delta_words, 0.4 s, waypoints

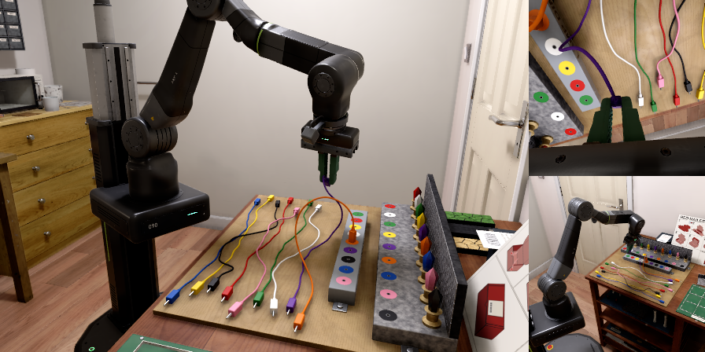R 141 268 850, 5 96 28, -87 -9 48, 11. Camera 407, 0 30 95, 100 0 0

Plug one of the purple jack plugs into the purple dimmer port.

R left 20 up 23 near 96 tipnear 23 cw 6 tipleft 13 close 11
